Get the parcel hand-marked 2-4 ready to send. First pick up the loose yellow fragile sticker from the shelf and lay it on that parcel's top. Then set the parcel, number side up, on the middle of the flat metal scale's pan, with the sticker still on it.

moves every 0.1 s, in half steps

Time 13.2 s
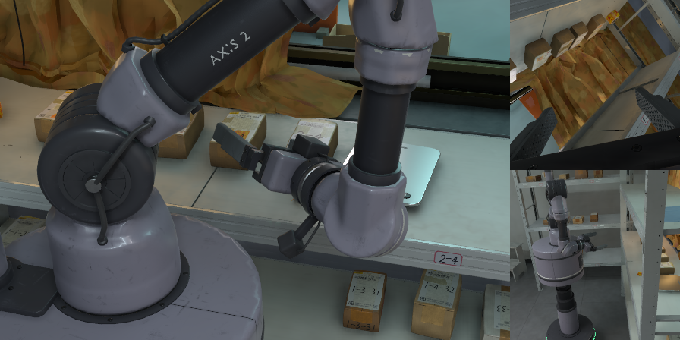C530 R496621488456509589417458463110e523535427

hold
R500504500
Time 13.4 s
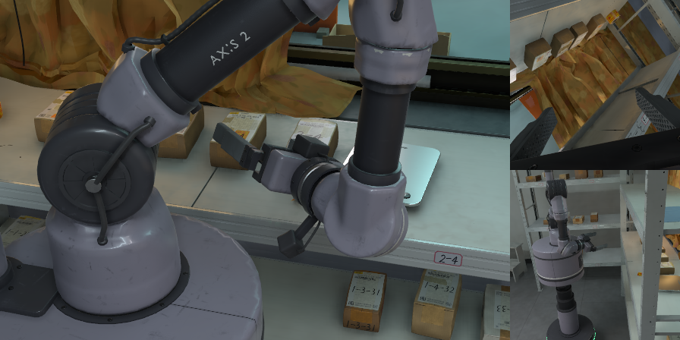C530 R496621488456509589417458463110e523535427

R500510500e500510500
R500520500e498520499
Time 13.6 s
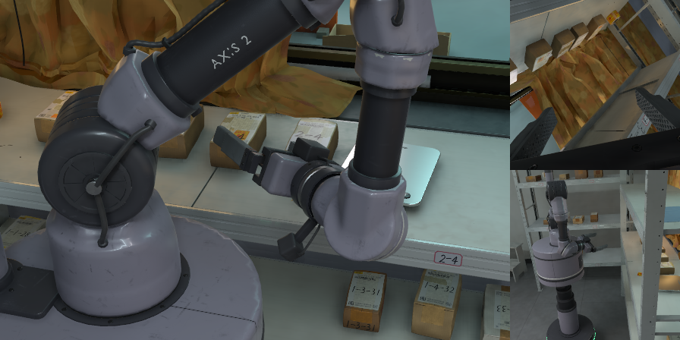C530 R496623488456509589417458463110e523536427

R500530500e497530501
R500540500e500540500
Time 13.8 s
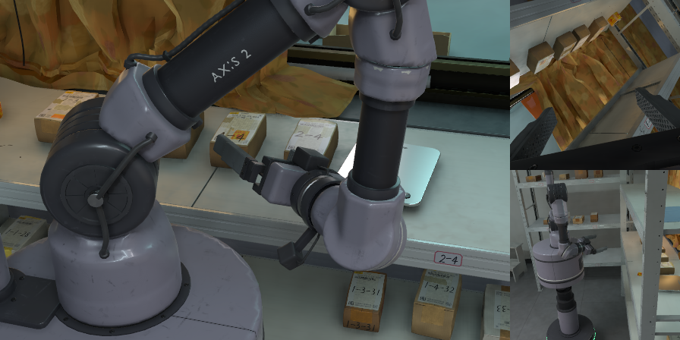C530 R496626488456509589417458463110e523539427

R500550500e504548500
R500554500e507552500
